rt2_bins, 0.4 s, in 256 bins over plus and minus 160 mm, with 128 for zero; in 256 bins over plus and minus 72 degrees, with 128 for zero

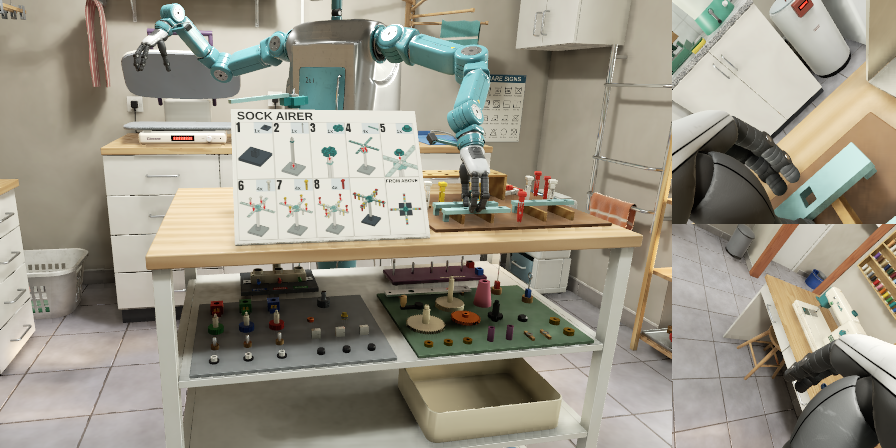R 389 -551 1240, 0 0 -100, 100 0 0, 96, tips 15 -12 123, 21 106 124, 4 106 125. L 412 684 933, 0 0 -100, -68 -73 0, 32, tips 15 -23 124, 24 -70 125, 7 -70 126. Base. Camera 1560 1115 1208, -78 -56 -27, -59 81 2

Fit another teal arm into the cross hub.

0 128 128 128 128 128 128 0 128 128 128 128 128 128 128 128 128 128 128 122 128 128 128 172 128 127 128 128 129 128 128 129 128 128 128 128
